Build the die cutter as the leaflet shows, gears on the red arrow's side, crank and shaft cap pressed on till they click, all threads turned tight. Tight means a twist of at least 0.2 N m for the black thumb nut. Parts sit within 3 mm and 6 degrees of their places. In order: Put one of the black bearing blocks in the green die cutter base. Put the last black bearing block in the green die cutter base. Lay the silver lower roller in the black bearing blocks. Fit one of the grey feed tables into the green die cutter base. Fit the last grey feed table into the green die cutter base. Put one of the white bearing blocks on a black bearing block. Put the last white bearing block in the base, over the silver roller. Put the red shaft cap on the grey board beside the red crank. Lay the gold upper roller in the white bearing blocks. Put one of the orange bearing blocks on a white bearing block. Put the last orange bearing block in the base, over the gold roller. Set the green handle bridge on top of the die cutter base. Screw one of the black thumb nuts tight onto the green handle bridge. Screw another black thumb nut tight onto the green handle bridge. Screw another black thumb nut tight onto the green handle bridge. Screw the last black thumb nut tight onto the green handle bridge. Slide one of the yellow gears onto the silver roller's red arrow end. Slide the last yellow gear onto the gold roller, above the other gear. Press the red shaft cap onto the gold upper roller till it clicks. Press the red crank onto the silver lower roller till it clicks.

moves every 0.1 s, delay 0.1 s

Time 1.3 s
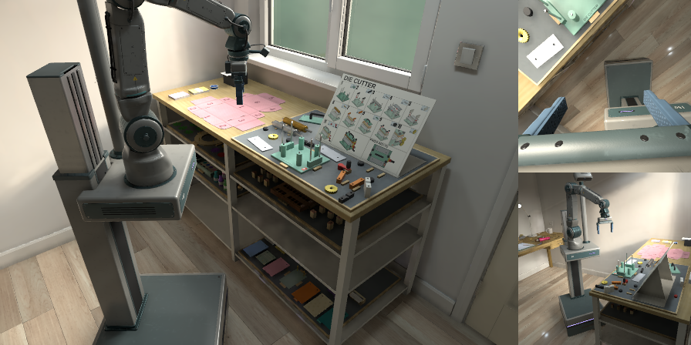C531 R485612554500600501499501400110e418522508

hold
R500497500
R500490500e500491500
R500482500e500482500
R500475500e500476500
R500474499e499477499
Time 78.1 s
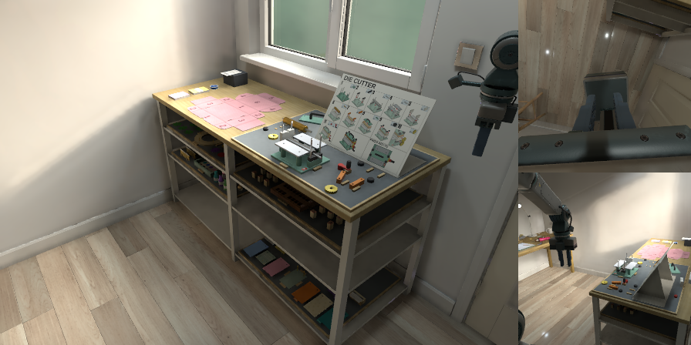C531 R634607447499600500557501582024e698511401

B484501428
B486501435
B488501444
B490501454
R499500499 B492500465
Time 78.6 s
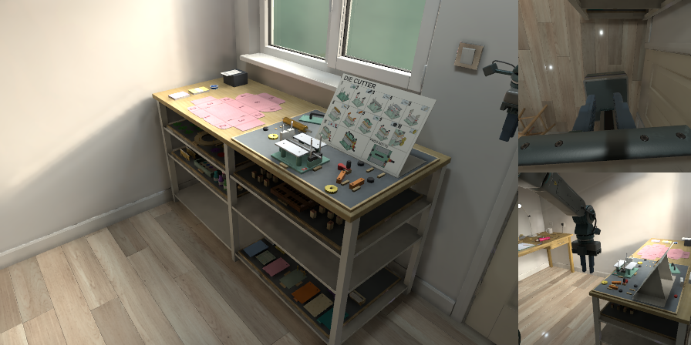C531 R660607463499600500575501566024e711511403

B495500477
B498500489
R499500500500499499500 B503500498
R499500500 B511500501
B521500501
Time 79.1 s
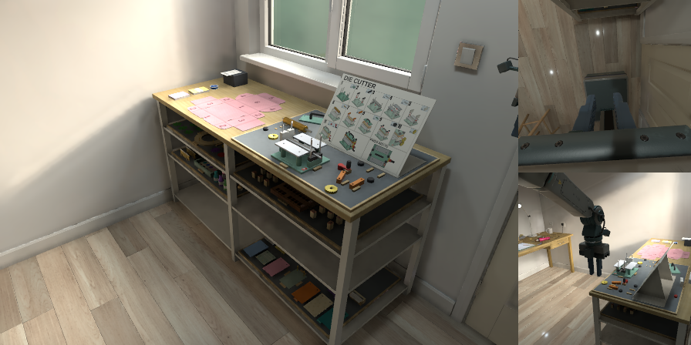C531 R668607467499600500580501560024e715511403

B532500500
B541500500
B549500500
B556500500
B563500500
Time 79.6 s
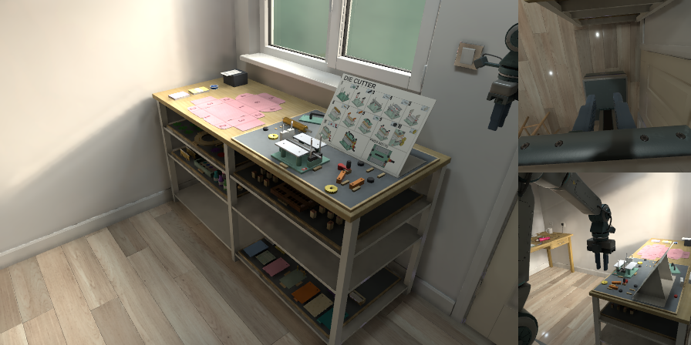C531 R659607478500600500579500561024e705511417

B568500500
B571500500
B573500501
B574500501
B573500501
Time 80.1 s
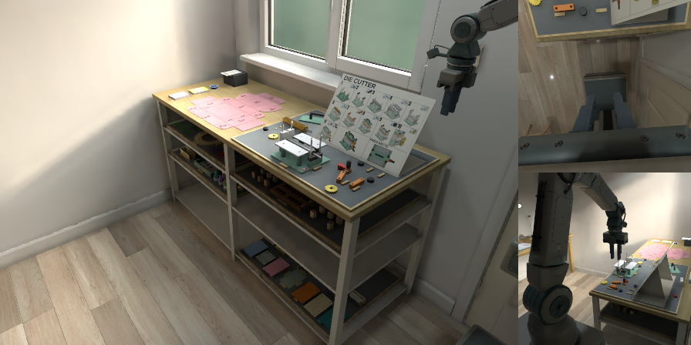C531 R637607507500600500579500561024e684511444

B571500500
B568500500
B563500500
B557500501
B550500501
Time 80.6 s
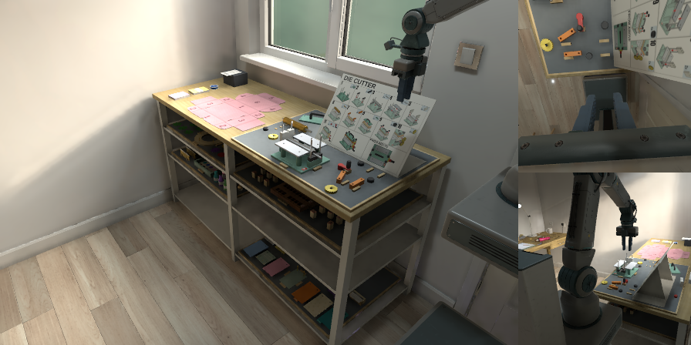C531 R615607535500600500579500561024e662511472

B542500501
B533500500
B523500500
B513500500
hold
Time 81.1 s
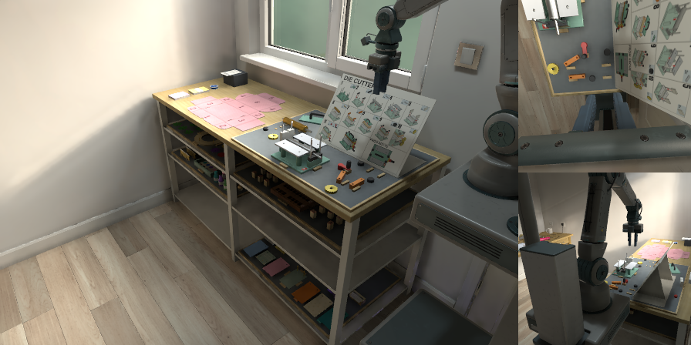C531 R602607551500600500579500561024e649511488

hold
hold
hold
hold
R503501509500494500503
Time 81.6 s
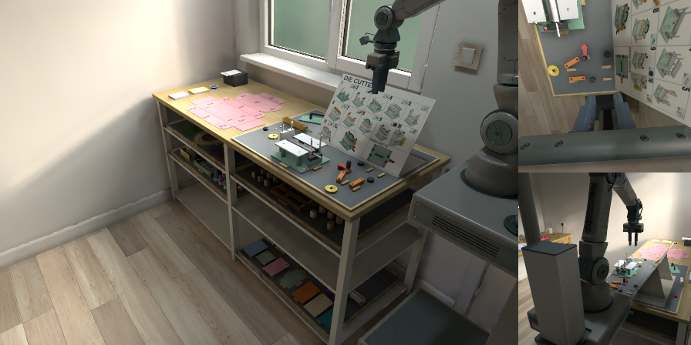C531 R601607552500600500579500561024e649511488

R506502520500488500510
R510504535500480500500
R512506544500474500507
R514506550500470500500
R515507553500469500508
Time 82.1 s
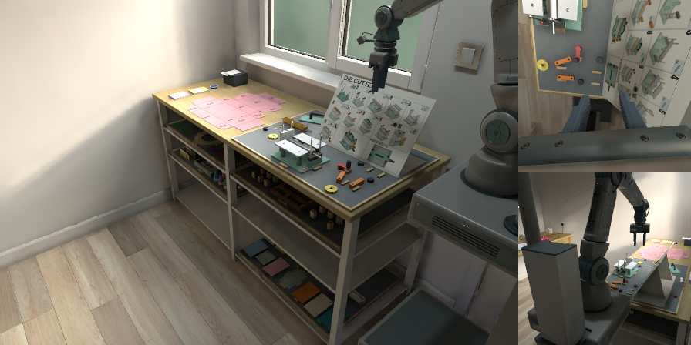C531 R605608563500600500561500579041e648514496

R516507554500468500500
R516507554500467500507
R516507554501467500500
R515507554501467500508
R515508554501467500500
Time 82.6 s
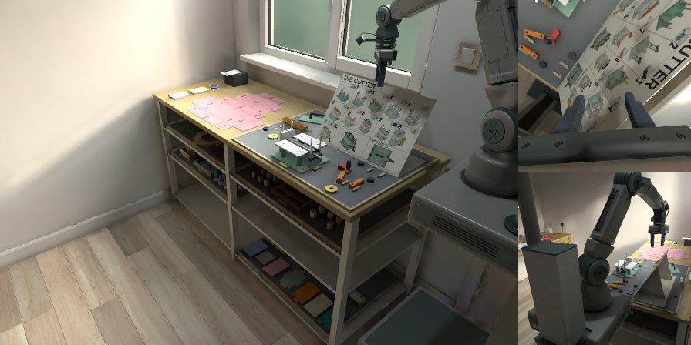C531 R614611590500600499509501600056e649523516

R515510553500468501507
R515516551500469501500
R514521549501470500505
R512529545501473500500
R511536540501476500503
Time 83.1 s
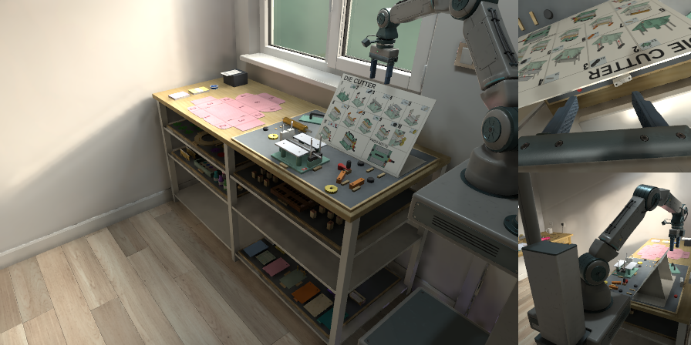C531 R623618616500600500455500589076e653540537

R510544531501481500500
R507549523501486500500
R503553515500491500500
R501555509500494500500
R501554504
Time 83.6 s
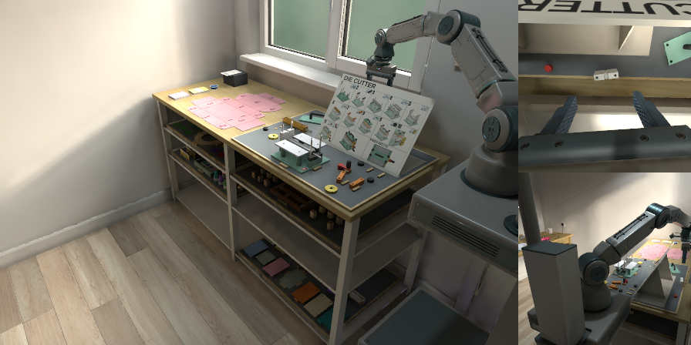C531 R628640631500600500430500571079e654560551

R500550501
R500540500
R499529500
R500515500
hold
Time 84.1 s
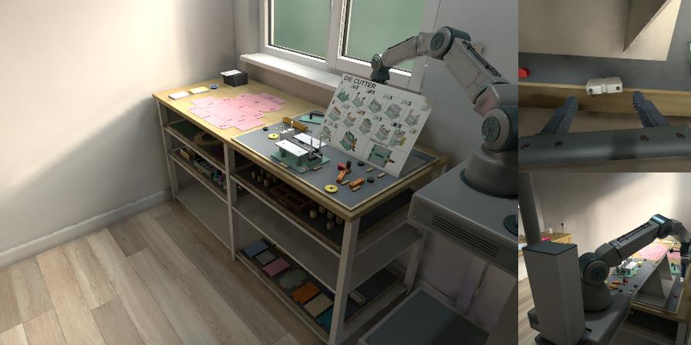C531 R628663633500600500428500570079e653572555

hold
hold
hold
R500509499
R501519499
R501527499
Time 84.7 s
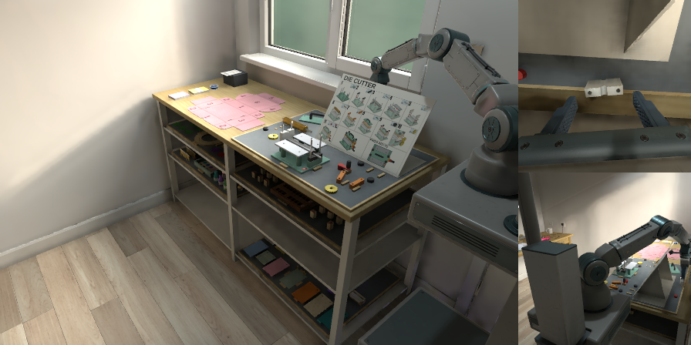C531 R628665633500600500428500570079e653573556

R500526500
R500520500
R500512501
R500505500
hold
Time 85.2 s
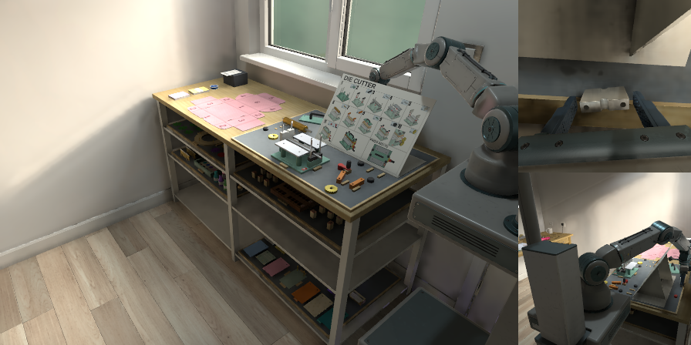C531 R629676633500600500428500570079e652580558

hold
R500500500500500500460
R501500500500500500460
R500500500500500500460
R500500500500500500490
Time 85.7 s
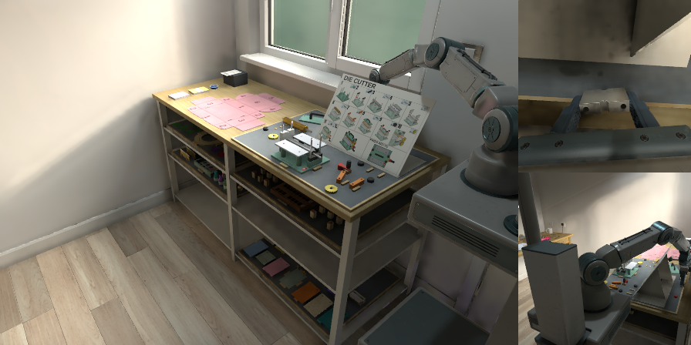C531 R629677633500600500428500570063e652580558

R500500500500500500490
R500500500500500500490
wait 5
R500488500
R500475500
R500459500
R500451500
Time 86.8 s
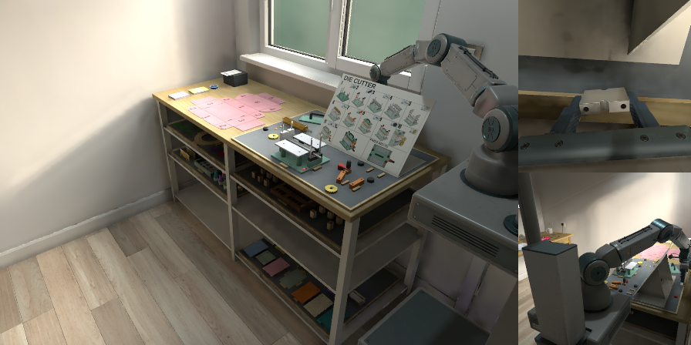C531 R629670633500600500428500570063e653577557

R500445500
R500443500500500500500
R500443499
R500443499
R500444500
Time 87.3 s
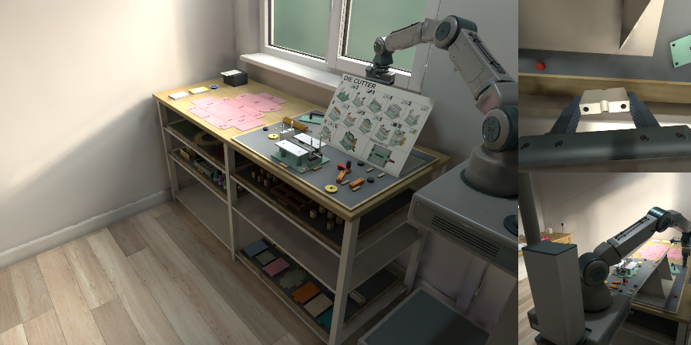C531 R629642632500600500428499570063e654563552

R499443500
R497444498500502500500
R495445494500504500500
R488449486500508500500
R481455479500513500500
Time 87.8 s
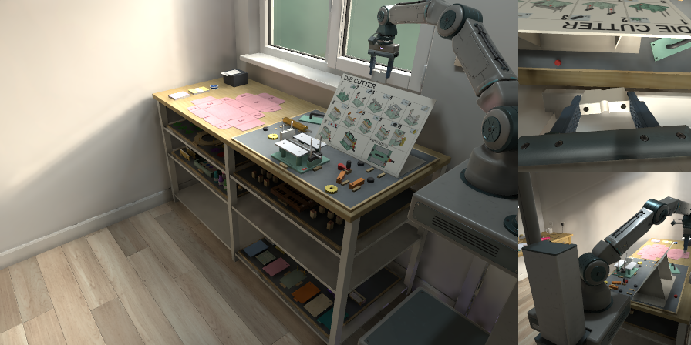C531 R627614630499600501431499572063e653554547

R472469470500519500500
R466484463499523500500
R463500460499525500500
R463509460500525500500
R464516460500525500500
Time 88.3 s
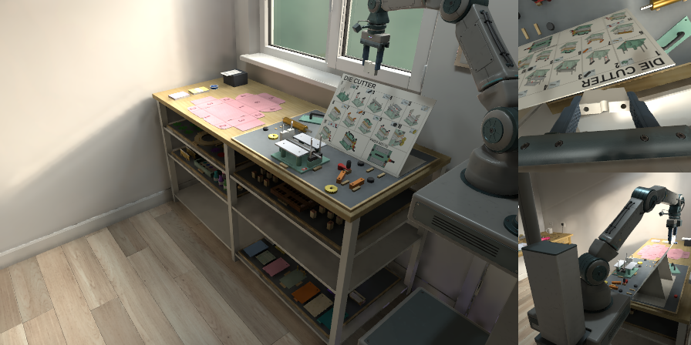C531 R611604614500600500461499592063e647540536

R464518460500525500500
R464520461500525500500
R464520461500525500500
R464520461500525501500
R464520460499525501500
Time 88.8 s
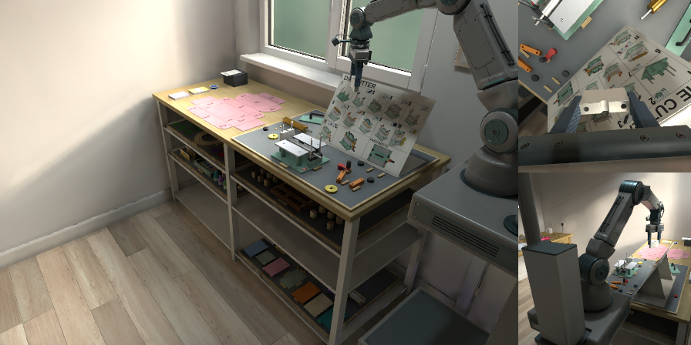C531 R592614595500600501504499600063e638532525

R464520461499525500500
R464520461500525500500
R464521461500525500500
R465521461500525500500
R465522462500524500500
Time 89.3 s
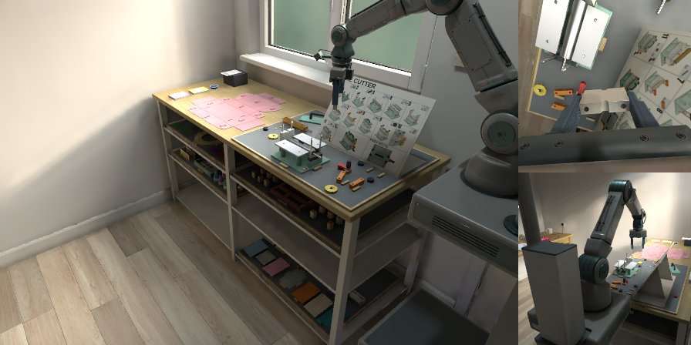C531 R572625576499600500547500588063e627531517

R465523463500524500500
R468524464500522500500
R472525469500520501500
R480524478500514501500
R488520487500509500500
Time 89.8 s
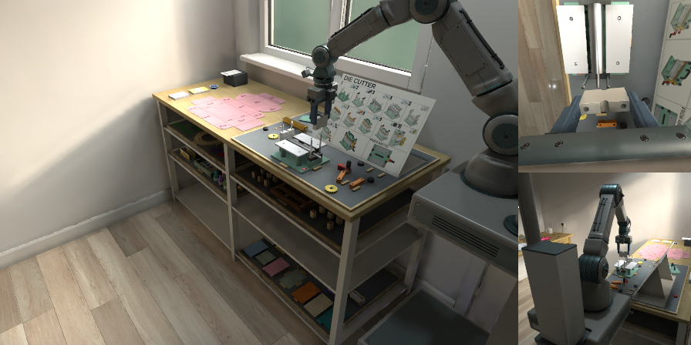C531 R555637560499600500577500564063e614534511

R495512495
hold
hold
hold
hold
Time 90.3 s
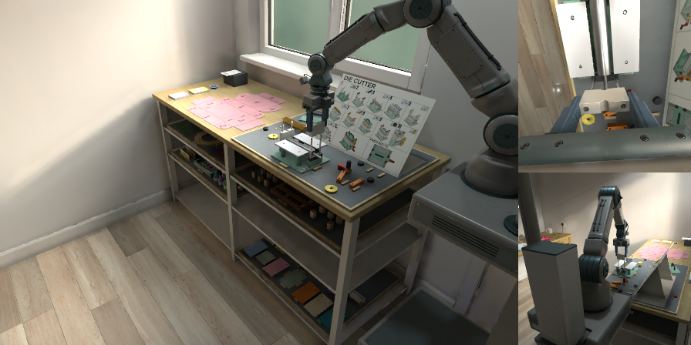C531 R553641558500600500580500560063e610537510

R500501499
R500503499
R501505500
R501506500
R501506500
R500506500
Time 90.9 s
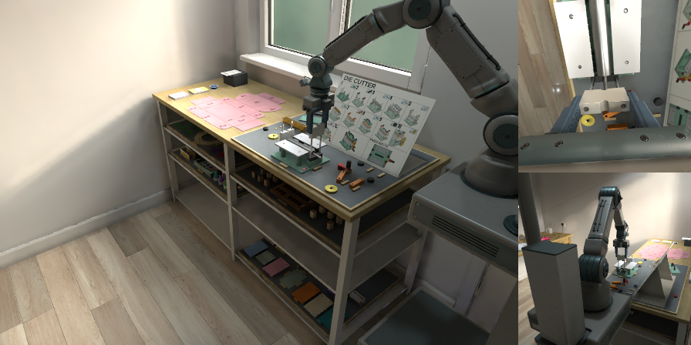C531 R553644558500600500580500560063e610537511

R500506500
R500505500
R500503500
R500500500
hold
